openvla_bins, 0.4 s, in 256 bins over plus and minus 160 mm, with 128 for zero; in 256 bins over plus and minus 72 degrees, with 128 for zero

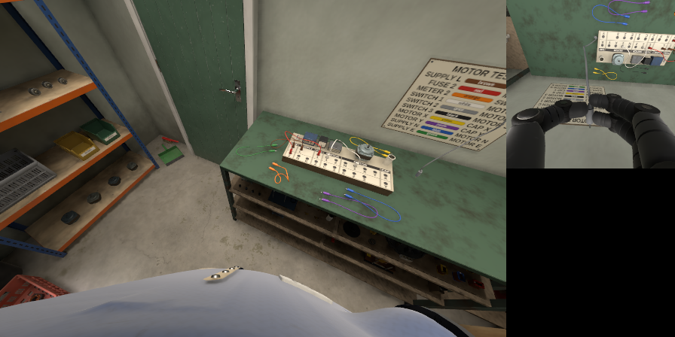R 747 -301 396, 16 31 94, -90 -34 27, 2, tips 0 -15 159, 15 6 161, -15 13 161. Base. Camera 755, 0 -62 -79

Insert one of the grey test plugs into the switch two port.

130 128 129 128 128 128 1 128 128 128 128 128 128 128 128 128 118 147 128
